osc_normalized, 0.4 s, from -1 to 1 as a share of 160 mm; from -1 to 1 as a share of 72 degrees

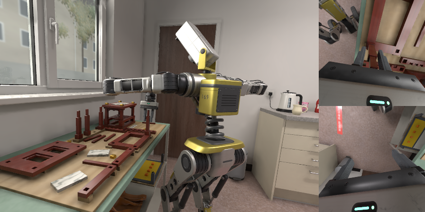R 300 -340 245, 0 0 -100, 20 98 0, 110. L 295 232 134, -13 11 -98, 62 79 1, 34. Base. Camera -620 567 357, 90 -41 -13, -40 -91 5

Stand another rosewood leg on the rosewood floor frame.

[0.000, 0.000, 0.000, 0.000, 0.000, 0.000, -1.00, -0.003, 0.000, 0.169, 0.000, 0.000, 0.000, 0.38, 0.000, 0.000, 0.000]
